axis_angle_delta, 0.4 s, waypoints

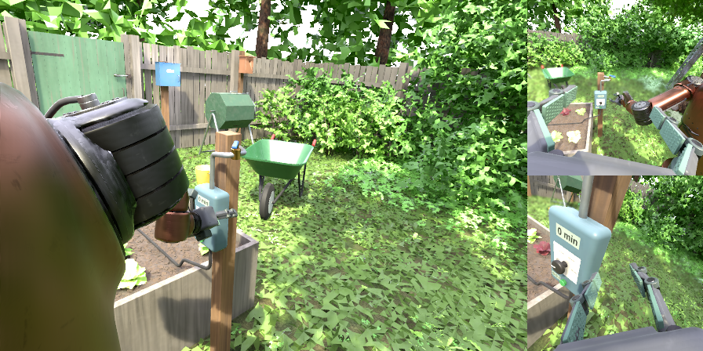R 494 -701 802, 35 -88 -33, -67 -48 57, 62. L 628 64 1278, -17 -97 -16, -96 20 -18, 138. Camera -201 -142 1258, 65 -69 -32, -70 -71 8

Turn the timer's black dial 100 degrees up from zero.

right position: 10.0 4.3 -4.5; rotation: -0.73 0.08 -0.68 18.5
left position: 0.0 0.0 0.0
